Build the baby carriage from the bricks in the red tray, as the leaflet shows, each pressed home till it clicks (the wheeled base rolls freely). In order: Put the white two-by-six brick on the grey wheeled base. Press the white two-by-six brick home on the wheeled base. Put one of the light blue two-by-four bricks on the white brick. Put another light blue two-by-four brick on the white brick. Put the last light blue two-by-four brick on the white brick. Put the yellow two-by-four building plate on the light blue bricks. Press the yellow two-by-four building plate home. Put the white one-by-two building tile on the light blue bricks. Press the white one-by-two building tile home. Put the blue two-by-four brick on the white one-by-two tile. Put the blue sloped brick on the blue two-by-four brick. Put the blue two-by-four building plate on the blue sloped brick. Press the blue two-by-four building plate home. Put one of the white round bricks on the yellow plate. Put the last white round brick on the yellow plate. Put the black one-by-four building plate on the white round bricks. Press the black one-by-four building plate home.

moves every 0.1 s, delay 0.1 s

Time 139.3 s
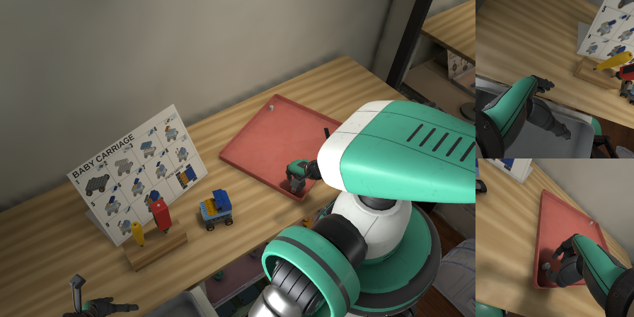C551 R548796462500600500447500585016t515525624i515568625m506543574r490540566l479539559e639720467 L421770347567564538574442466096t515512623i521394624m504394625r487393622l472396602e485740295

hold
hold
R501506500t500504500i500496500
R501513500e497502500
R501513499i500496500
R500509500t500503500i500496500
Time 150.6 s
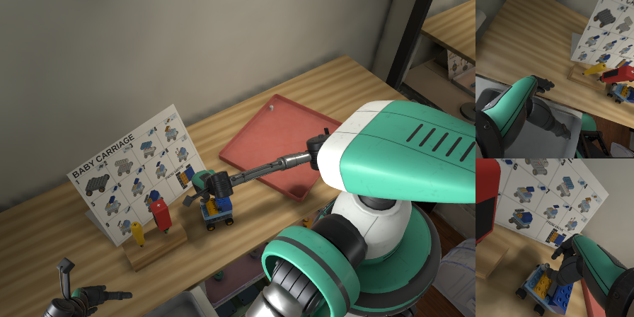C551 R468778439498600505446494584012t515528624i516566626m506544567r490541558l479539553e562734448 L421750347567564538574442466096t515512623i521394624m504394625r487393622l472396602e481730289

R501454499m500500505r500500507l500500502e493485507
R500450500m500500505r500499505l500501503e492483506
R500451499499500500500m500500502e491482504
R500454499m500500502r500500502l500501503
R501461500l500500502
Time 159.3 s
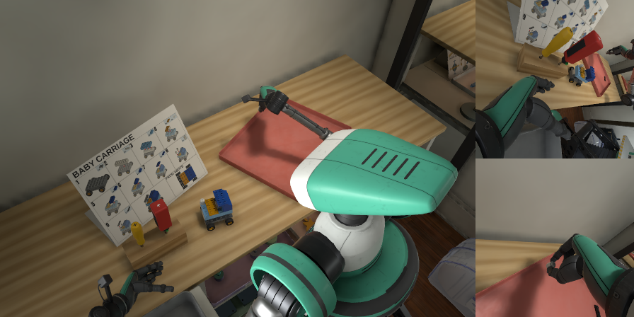C551 R518770534483595526501474596004t515533624i516557626m507545563r490543556l478542550e600766470 L445778369591526532541455421096t515512623i521394624m504394625r487393622l472396602e485768295

R475493442500487500500e493508492
R475494442499487499500e488506493
R474496441499487499500e485507493
R474497442499487500500e483506492
R475498442499487500500e482506491
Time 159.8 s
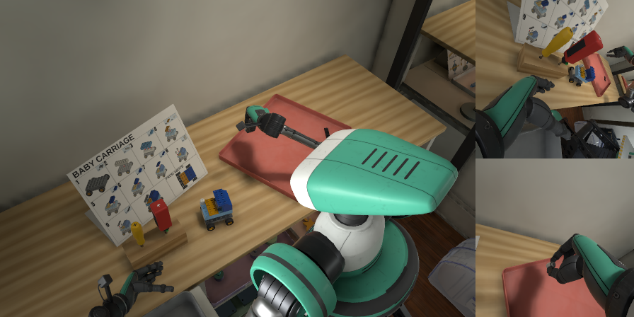C551 R505766502476594523479472594004t515533624i516557626m507545563r490543556l478542550e596770465 L445778369591526532541455421096t515512623i521394624m504394625r487393622l472396602e485768295

R475498442498487499500e479505490
R475500443498487499500e477505489
R475501443498487498500e475504488
R475502443497487496500e471502487
R474502443496486494500e466498485
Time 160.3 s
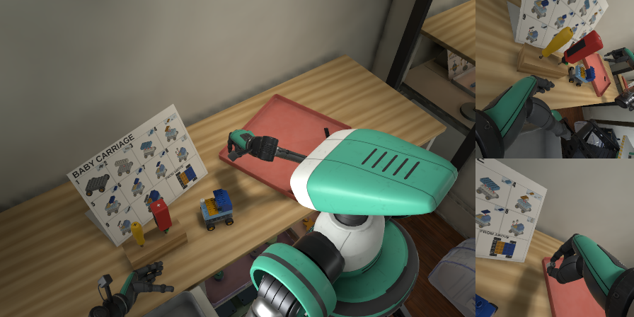C551 R491766471473595515457474586004t515533624i516557626m507545563r490543556l478542550e584773460 L445778369591526532541455421096t515512623i521394624m504394625r487393622l472396602e485768295

R474504443496486491500e464491490
R474506443496487489500e463478501
R474508446496487487500e462467507
R477511453497489487500e465466505
R481515461497492488500e471472500
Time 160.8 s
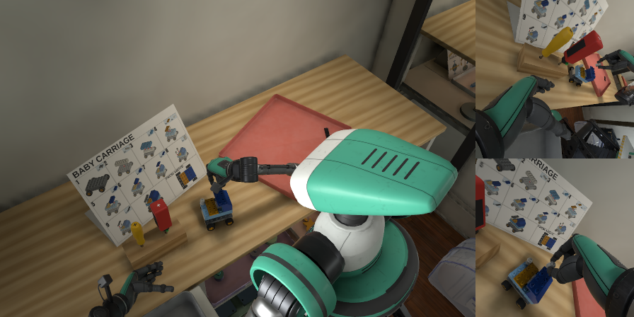C551 R477769440488599504434489574004t515533624i516557626m507545563r490543556l478542550e565765457 L445778369591526532541455421096t515512623i521394624m504394625r487393622l472396602e485767295

R487518473498495492500e482481499
R493520486e494490503
R498519495499499500500e502497505
R500515499
R500508500
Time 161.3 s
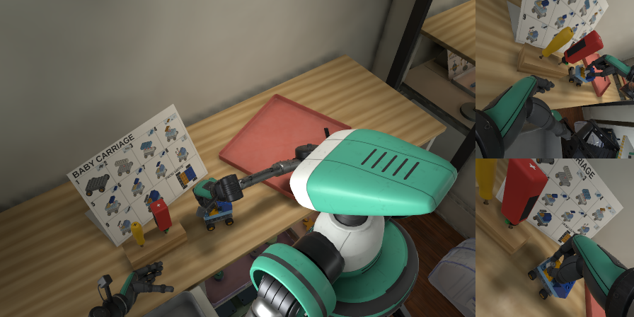C551 R472779427500600501427499568004t515533624i516557626m507545563r490543556l478542550e556756458 L445778369591526532541455421096t515512623i521394624m504394625r487393622l472396602e485768295

R500503500499500500500
hold
hold
hold
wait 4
R500502500501500501500
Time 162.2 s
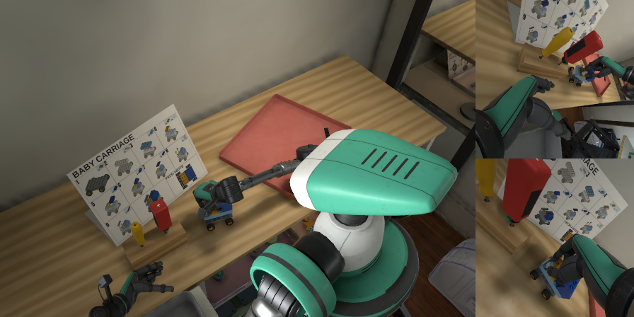C551 R471781427500600500427500568004t515533624i516557626m507545563r490543556l478542550e557756458 L445778369591526532541455421096t515512623i521394624m504394625r487393622l472396602e485768295

R499504501
R499505501
R499505501
R499505500
R500504500t503518494
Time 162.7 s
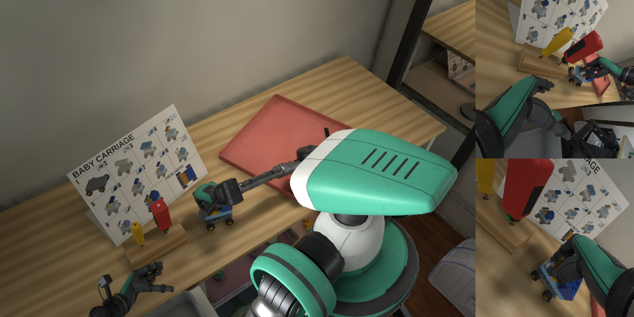C551 R471783427499600501427499568004t515533624i516557626m507545563r490543556l478542550e557757458 L445778369591526532541455421096t515512623i521394624m504394625r487393622l472396602e485768295

R500503500
hold
R501501500
hold
R500502500
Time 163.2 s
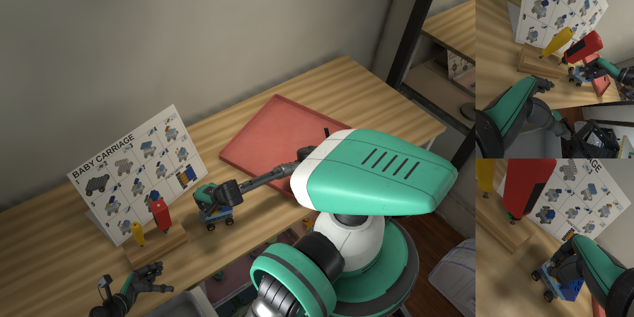C551 R471784427499600501427499568004t515532624i516557626m507545563r490543556l478542550e558758458 L445778369591526532541455421096t515512623i521394624m504394625r487393622l472396602e485768295

R500503500
hold
hold
hold
hold
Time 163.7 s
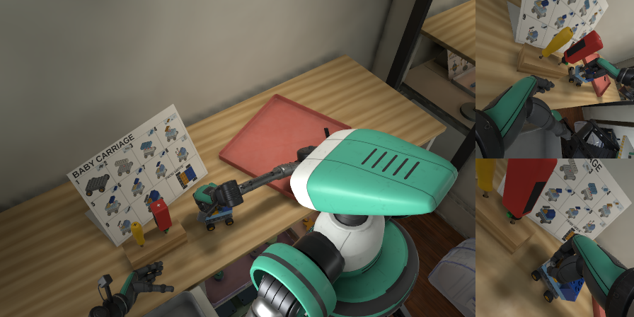C551 R471785427499600501427499568004t515533624i516557626m507545563r490543556l478542550e558758458 L445778369591526532541455421096t515512623i521394624m504394625r487393622l472396602e485768295

R500502500
R500504500
hold
R501503500
R501503500
hold
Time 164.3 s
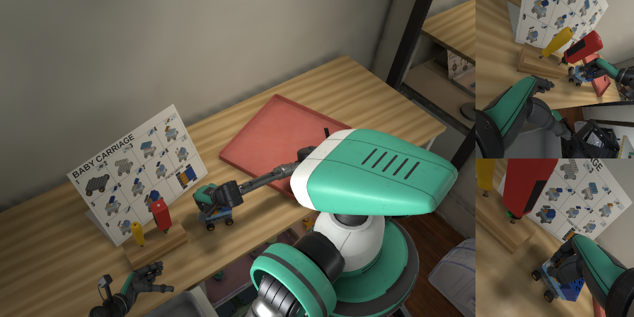C551 R471786427499600501427499568004t515533624i516557626m507545563r490543556l478542550e558758458 L445778369591526532541455421096t515512623i521394624m504394625r487393622l472396602e485768295

R500503500
L500500500
hold
hold
hold
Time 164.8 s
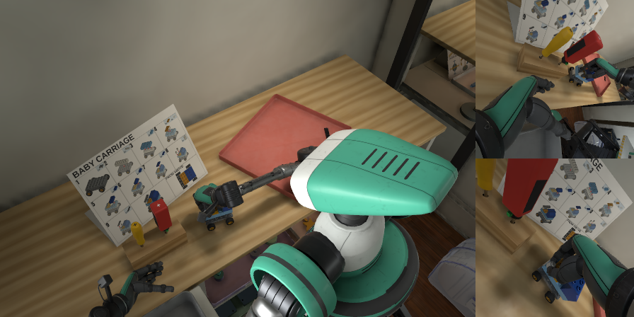C551 R471786427499600501427499568004t515533624i516557626m507545563r490543556l478542550e558758458 L446778369591526532541455421096t515512623i521394624m504394625r487393622l472396602e485768295

hold
R500502500t501509498i501490497
Rt500499500i500499500
R500501500i500501500
Rt500499500i500501500
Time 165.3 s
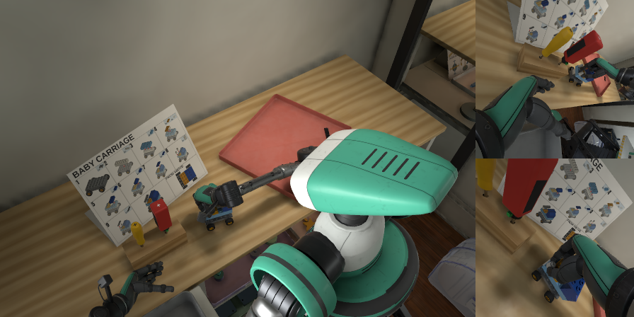C551 R471786427499600501427499568006t515531625i516558627m507545563r490543556l478542550e558758458 L446778369591526532541455421096t515512623i521394624m504394625r487393622l472396602e485768295

R500500500501500500500t500499500i500502500
R501498500t500498500i499503500
R501496500t500493500i499510499m500498503r500498504l500499503
R500493500i499507499m500498504r500499503
R500487500t500498500m500499507r500498507l501498506
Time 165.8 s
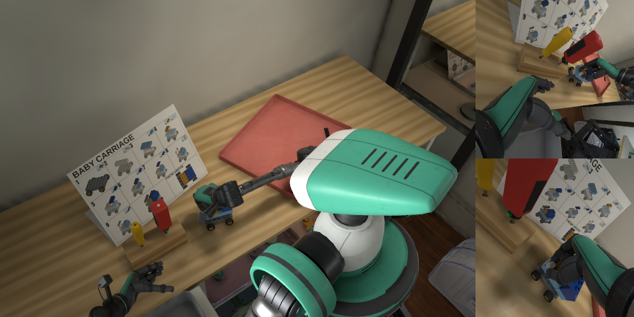C551 R471785428499600502427498568013t515526625i515564626m507544565r490542558l478541552e558758458 L445778369591526532541455421096t515512623i521394624m504394625r487393622l472396602e485768295

R500482500t500502500m500500506l500499503
R500486499m500500504r500500504
Ri500499500r500500502l501499503
R500499500m499500502r500500502
Rl501499503
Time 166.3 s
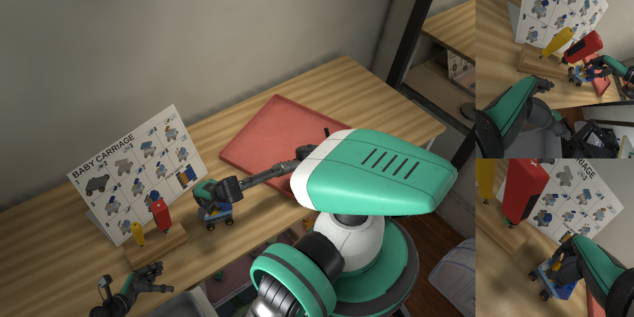C551 R471779427499600502427498568013t515527625i515567626m507543571r490541564l479539557e556756458 L445778369591526532541455421096t515512623i521394624m504394625r487393622l472396602e485768295

Rl500500501
Rt500496501i500505501m500500501r500500501
Rt499484502i499518502
Rt500471500i500530500m500501501
Rt500467497i500531497m500501501
Rt501475496i501522496m500501501l500500501
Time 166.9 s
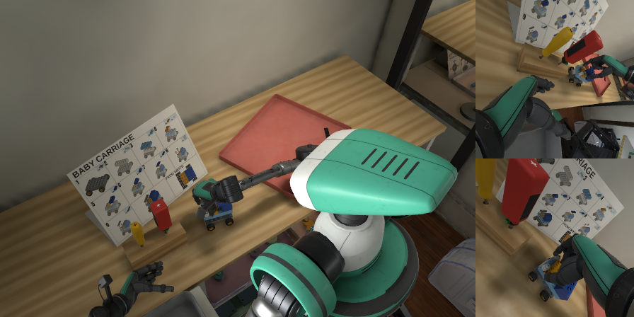C551 R471779428499600502427498568036t515513627i514584628m506543573r490541566l479539559e556756458 L445778369591526532541455421096t515512623i521394624m504394625r487393622l472396602e485768295

hold
hold
Rt500498500
hold
R500498500t500508502i500498501
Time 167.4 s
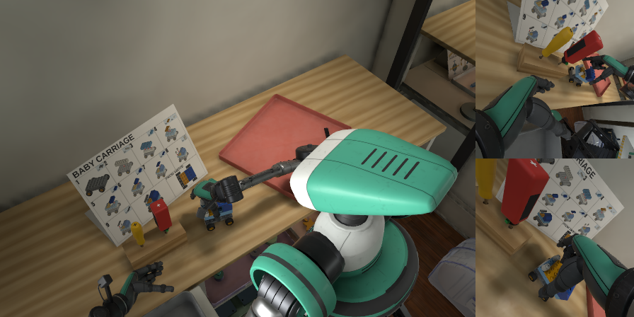C551 R471779428499600502427498568072t515488623i515606624m506544574r490541566l479539560e556756458 L445778369591526532541455421096t515512623i521394624m504394625r487393622l472396602e485768295

R501485500t500515502i500493502e496489504
R501470502t500512501i500489502e493475511
R502457505t500509499i500488501e492466514
R504450509t500508494i500488496e494469512
R509445516500499502500t500511487i500490491e501475513
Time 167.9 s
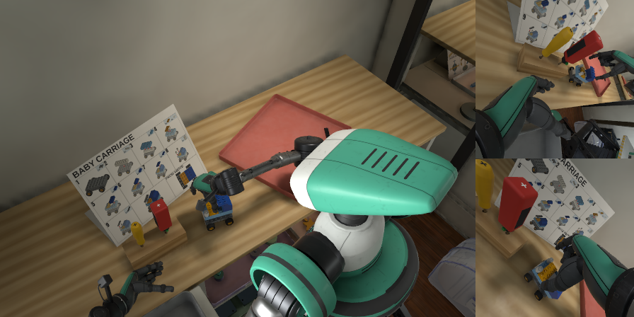C551 R471768429499600502427498568053t516501624i515595626m506544574r490541566l479539560e554747461 L445778369591526532541455421096t515512623i521394624m504394625r487393622l472396602e485768295

R515444523500498505500t500511483i500489484e510480518
R522448529501496508500t501509487i501490486
R528454535503494509500t501511493i501490491
R533461539505493509500t501510498i502490497
R536468541506493509500t499502499i500498499
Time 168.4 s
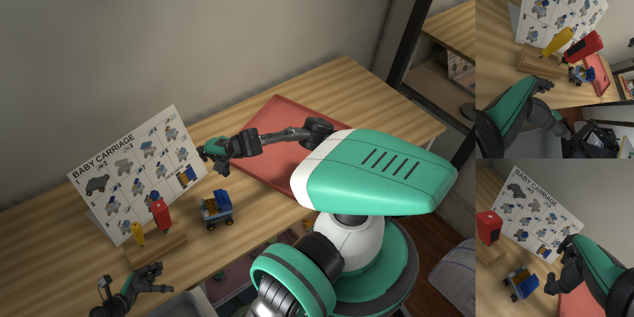C551 R480740442488599503424488564028t517518607i516576609m506544574r490541566l479539560e562737472 L445778369591526532541455421096t515512623i521394624m504394625r487393622l472396602e485768295

R540475542507492507500t500503499i501497498m500500499r500500499l500500498
R543479542508492505500t500499500i500497500m500500501r500499500l501500500e561500521
R544484542508492502500t500501500e564498516
R545488543507492500500t501503500m500500501l500500501
R546492543506492497500i500497499m500500499l500500499
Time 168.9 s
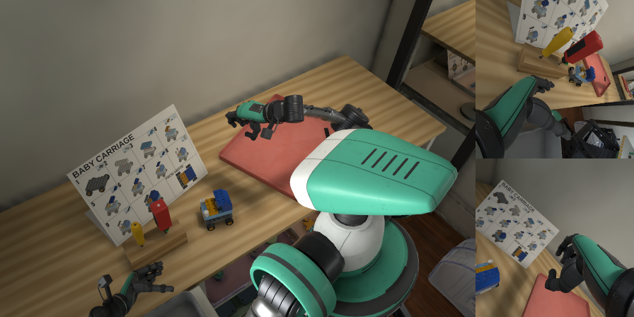C551 R501727465475596514418471549019t517523606i517569608m506544574r490540566l479539559e592737483 L445778369591526532541455421096t515512623i521394624m504394625r487393622l472396602e485768295

R547496542506491495500t500501500i500499500m500500499l500501500
R547499541506491494500i501498500
R546501539506492494500t500503499i501495499m500500498r500501498l500500499
R537503531504494495500t500501500i500501500m500500501r500501500l500499500
R526503521502496496500m500500501
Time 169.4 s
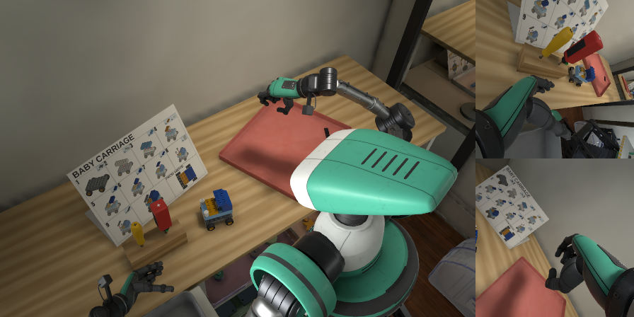C551 R527725487479595521409473532015t517525606i518566608m506544573r490540566l479540559e627734480 L445778369591526532541455421096t515512623i521394624m504394625r487393622l472396602e485768295

R519504516502497497500r500500501l500500501
R518504516502497497500
R519504516502497497500e525485486
R525505519502495496500e511515491
R533510526502494495500e498540494
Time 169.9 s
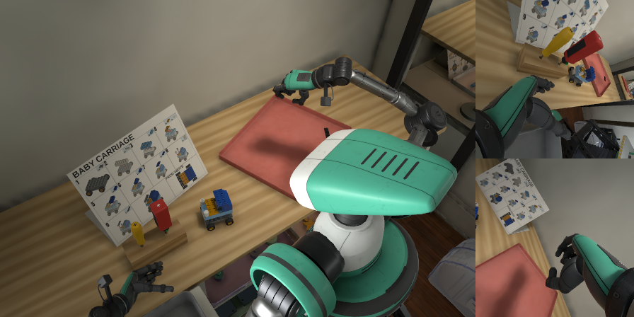C551 R539726498483596524406477525015t517526606i517568608m506544574r490541566l479539560e644725472 L445778369591526532541455421096t515512623i521394624m504394625r487393622l472396602e485768295

R540516532501494493500
R544520535499493491500
R545524535497492490500
R544530533495492489500e503509494
R542536531494493489500e506501495
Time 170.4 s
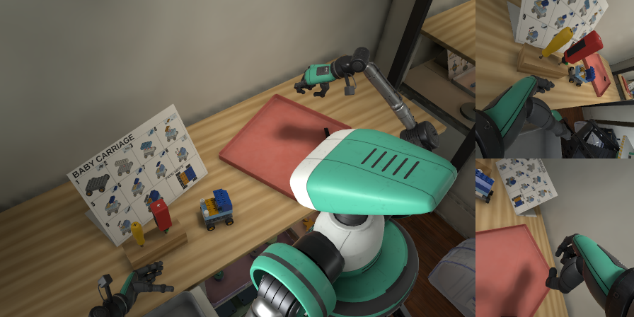C551 R560735514491597522401488512015t517526606i517568608m506544574r490540566l479539560e643743468 L445778369591526532541455421096t515512623i521394624m504394625r487393622l472396602e485768295

R539541530492494490500
R535546527491494491500
R530550523492495492500
R525555519493496493500
R520558514494497495500
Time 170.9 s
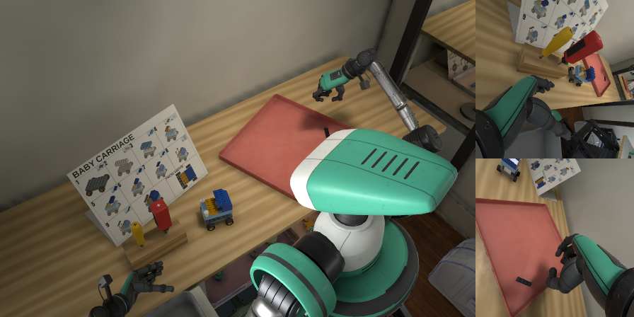C551 R581758528505600508400505500015t517526606i517568608m506544574r490540566l479539560e645745466 L445778369591526532541455421096t515512623i521394624m504394625r487393622l472396602e485768295

R516559511495498497500
R511558508
R506553505499500499500
R503544502
R502536501e499508495
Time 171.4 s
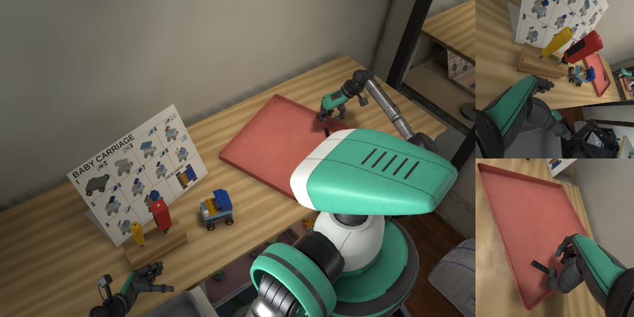C551 R589790533510600500401510497015t517526606i517568608m506544574r490540566l479539560e643752464 L445778369591526532541455421096t515512623i521394624m504394625r487393622l472396602e485768295

R501530500
R501522500
R500512500
hold
hold
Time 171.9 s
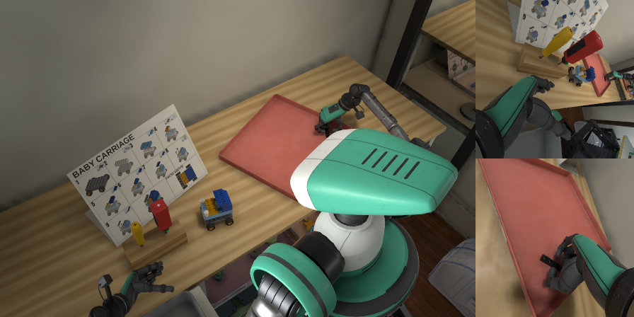C551 R590804533510599500401510497015t517526606i517568608m506544574r490540566l479539560e642756462 L445778369591526532541455421096t515512623i521394624m504394625r487393622l472396602e485767295

hold
hold
R499504502
R498508503
R498509502
R499507501
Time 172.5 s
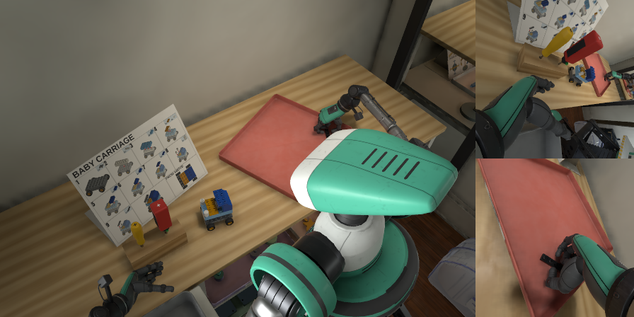C551 R589806534510599500401510497015t517526606i517568608m506544574r490540566l479539560e641756462 L445778369591526532541455421096t515512623i521394624m504394625r487393622l472396602e485767295

R500505500
R500503500
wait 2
Rt500503500i500497500
R500501500t500505500i500495500
hold
